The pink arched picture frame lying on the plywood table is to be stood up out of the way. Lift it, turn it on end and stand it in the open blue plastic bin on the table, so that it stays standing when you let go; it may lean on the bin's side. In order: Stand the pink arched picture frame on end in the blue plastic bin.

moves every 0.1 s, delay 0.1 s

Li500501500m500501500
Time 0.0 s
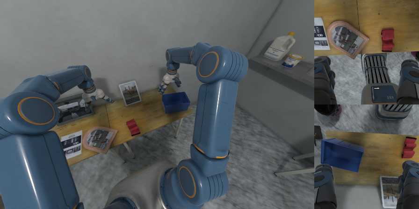C549 R522616387500600500410500456115t500428616i515570617m485570617e545539317 L412623354500600500590500544115t500572616i515429617m485429617e426549281

R495499496500496499500t500505500i500494500m500494500 L498503496500504500500t500495500i500506500m500506500
R487498492501489498500t500511500i500488500m500488500 L494509492500510500500t500488500i500512500m500512500
R478497486501482497500t500511500 L490515487501517501500t500488500i500512500m500512500
R471496482501477496500t500510499i500490499m500490499 L487520482501522501500t500489499i500511499m500511499
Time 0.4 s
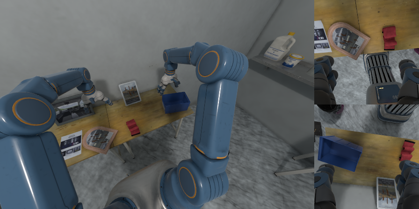C549 R518616385502600501415502447105t500435617i515563618m485563618e544538316 L410625352500600500594500534106t500565617i515437618m485437618e425549280

R468497480501474495500t500510499i500490499m500490499 L485522480501525501500t500490499i500511499m500511499
R468497480501473495500t500511500i500489500m500489500 L485523480500526501500t500489500i500511500m500511500
R468497481501473495500t500511500i500488500m500488500 L485523480500526500500t500488500i500512500m500512500
R467496480501473495500t500512500i500488500m500488500 L485523480501525500500t500488500i500512500m500512500
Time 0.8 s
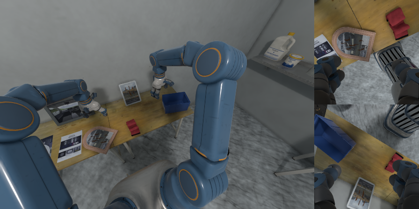C549 R505615377508600504443508418083t500446616i515552617m485552617e540535313 L404635344499600501600501496082t500553616i515449617m485449617e419548275

R467496480501474495500t500511500i500488500m500488500 L485523480501525501500t500498500i500501500m500501500
R468496480501474495500t500512500i500488500m500488500 L485523480501525501500t500495500i500505500m500505500
R468497480501473495500t500511500i500489500m500489500 L485523481501525501500t500498500
R468497480501473495500t500505499i500496499m500496499 L485523481500526501500t500495500i500505500m500505500
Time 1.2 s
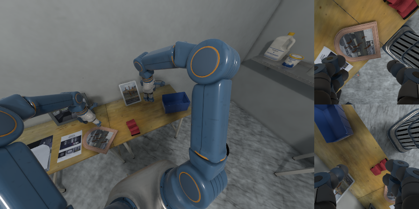C549 R490613368513599511481513403058t500459616i515539618m485539618e535533311 L397646335499600503591502459068t500546616i515456617m485456617e412549270

R468497480501474495500t500502500i500498500m500498500 L486524480500526501500t500499500i500501500m500501500
R468497480501474495500t500502500i500498500m500498500 L486524481501525501500t500492499i500506499m500506499
R468497480501473495500t500508498i500493499m500493499 L486524481501525501500t500497500i500502500m500502500
R468497480501473495500t500503500i500498500m500498500 L486525481500525500500t500494499i500505499m500505499
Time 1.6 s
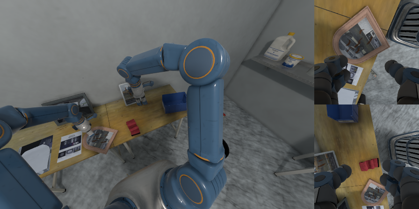C549 R476612359515597518522515404050t500463616i515535617m485535617e530533309 L391657327498600504569504428059t500542616i515460617m485460617e405552267

R468497480501474495500t500505499i500496499m500496499 L486525481500525500500t500501500i500499500m500499500e480515490
R468497480501474495500t500499501i500501501m500501501 L486526481501526501500t500501500i500499500m500499500e480516489
R468496480501473495500i500501500m500501500 L487528483501526501500
R469496480501473495500 L488530484501525501500
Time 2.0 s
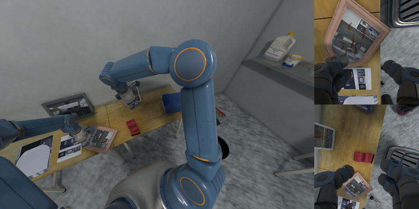C549 R462611350514596526560513421043t500467616i515532617m485532617e523533308 L385668319500600506536505407057t500540616i515461617m485461617e397558262

R469497481501474495500 L489534486501525501500
R468497481501474495500 L491539488501525501500
R470497482501476496500 L493541491500523501500
R475497484501479496500 L496540495500520501500
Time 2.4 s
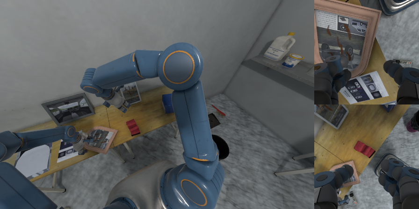C549 R448609342509594532587508451044t500466616i515533617m485533617e516534308 L380684313501600506499506400058t500541616i515461617m485461617e390568261

R481497487500483497500 L499533498501515501500
R486499491500488498500 L500525499501510500500
R491499495500493499500 L500515500500506500500
R497499498500497500500 L501506500
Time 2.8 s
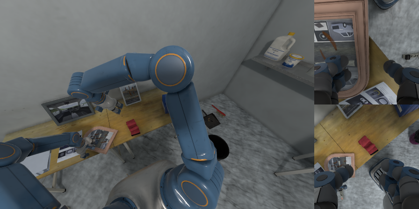C549 R440608337506594534596504472044t500466616i515533617m485533617e511535307 L380698312502600507478507403058t500541616i515461617m485461617e386580263

hold
R501500500
L500499500
hold
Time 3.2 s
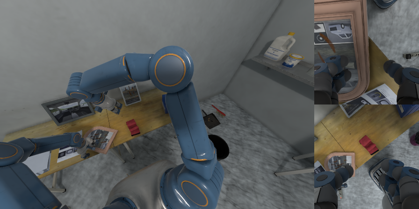C549 R440608337505594534596504473044t500466616i515533617m485533617e510536307 L380698312502600507477507403058t500541616i515461617m485461617e386581263

L500500500
L501502500
L502504501
L502505501
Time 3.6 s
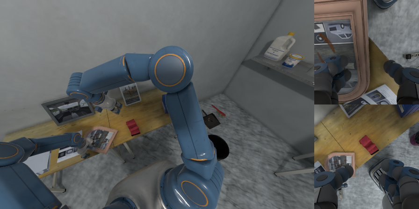C549 R440608337505594534596504473044t500466616i515533617m485533617e510536307 L380699312502600507477507403058t500541616i515461617m485461617e386582264

L501505501
L501504500
L500504499
L500505499
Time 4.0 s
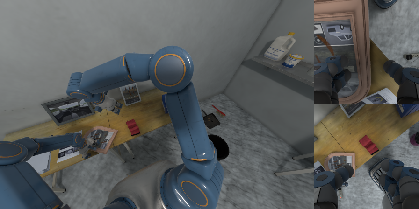C549 R440608337505594534596504473044t500466616i515533617m485533617e510536307 L381701313502600507477507403058t500541616i515461617m485461617e387584265

L500505500
L500505500
L500505499
L500500500
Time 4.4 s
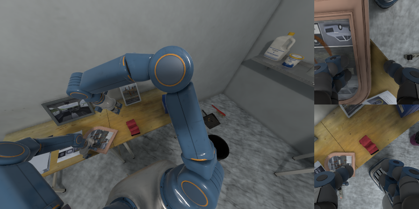C549 R440608337505594534596504473044t500466616i515533617m485533617e510536307 L380703313502600507477508403057t500541616i515461617m485461617e386585265

L500499499i500499501m500499501
hold
hold
hold
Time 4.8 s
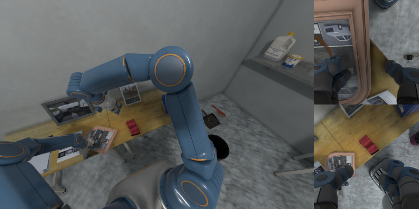C549 R440608337505594534596504473044t500466616i515533617m485533617e510536307 L381703313502600507477507403058t500541616i515460617m485460617e387585265

hold
L498500493
L498501485
L504501477500497500500
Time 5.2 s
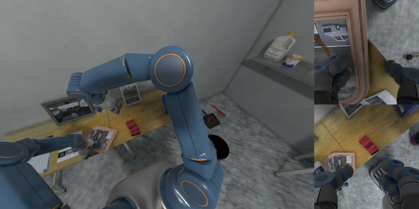C549 R440608337505594534596504473044t500466616i515533617m485533617e510536307 L380703311502600507477507403058t500541616i515460618m485460618e386584264

L512501474501493500500i500501500
L517503472505492500500m500501500
L520506472510492499500
L519508473513493497500m500502500
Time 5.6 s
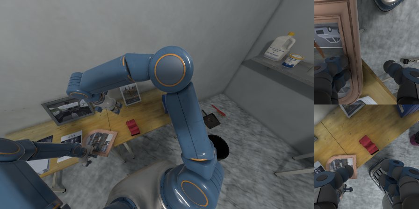C549 R440608337505594534596504473044t500466616i515533617m485533617e510536307 L385703300501599514487514402059t500541616i515460617m485459618e389578265

L515507477515494497500
L510506483515496499500i501502500
L506506489515498499500t500498500i501501500m501501500
L504505498516499499500t500496499i500503499m500503499e491519497
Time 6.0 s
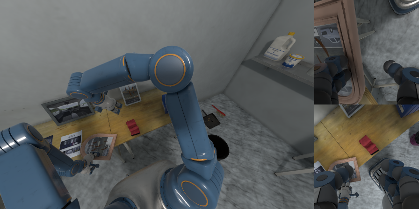C549 R440608337505594534596504473044t500466616i515533617m485533617e510536307 L391705291502593536495536407059t500541616i515459618m484460618e398577276

L502504506518499499500i500504499
L501504510518500499500t500496499m500504499
L500504511518500499500t500497500i500504500m500504500
L501504511519500499500t500496500i500504500m500504500
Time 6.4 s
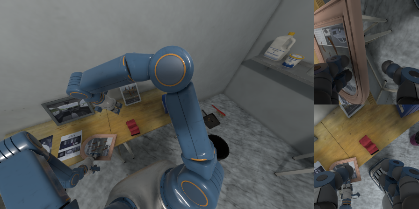C549 R440608337505594534596504473044t500466616i515533617m485533617e510536307 L392707294503581559496559419052t500537615i515462617m484463617e392585273

L501503510519500499500t500497501i500504501m500503501
L500502510519500500500t500497501i500504501m500504501
L500501509519500500500t500497501i500504501m500504501
L501501507518500499500t500496500i500505500m500505500
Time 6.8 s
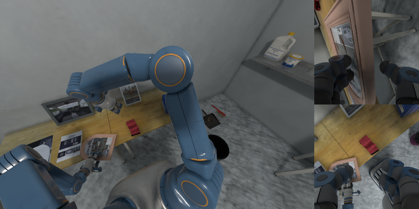C549 R440608337505594534596504473044t500466616i515533617m485533617e510536307 L392709299503561579497579439045t500534616i515466618m484466618e386597267

L501501505518500498500t500495500i500506500m500506500
L500500504518500499500t500495500i500506500m500506500
L500500504519500499500t500495500i500506500m500506500
L501500503519500499500t500495500i500506500m500506500
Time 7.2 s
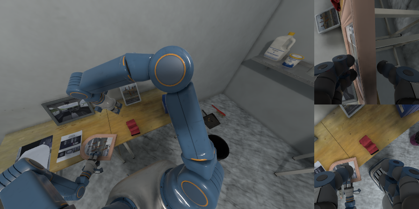C549 R440608337505594534596504473044t500466616i515533617m485533617e511536307 L392709301504537593498593463035t500529616i515472618m484472618e383610260

L501499503517500499500t500495500i500506500m500506500
L500497502510500500500t500495500i500506500m500506500
L500496502t500495500i500506499m500506499
L501497501t500499499i500502499m500502499
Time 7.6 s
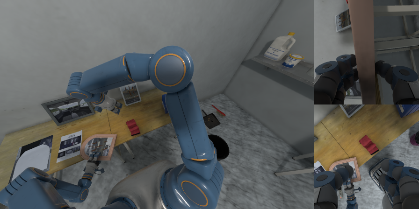C549 R440608337505594534596504473044t500466616i515533617m485533617e511536307 L392708302504518598499598482023t500524616i515477618m484478618e383622255

L501498500500500500500t500494497i500506497m500506497
Lt500499499i500501499m500501499
Lt500495498i500504498m500504498
L500500500t500501501i500500501m500500501
